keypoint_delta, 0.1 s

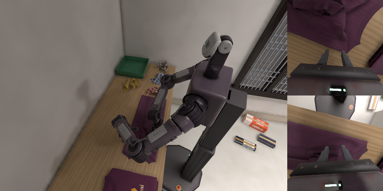R 115 1062 588, 0 100 0, 9 0 -100, 41. L -115 1062 568, 0 100 0, 8 0 -100, 41. Base. Camera 1145, 2 70 71, 100 -2 0

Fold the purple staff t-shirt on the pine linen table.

R500500500 L500500500 B473550450
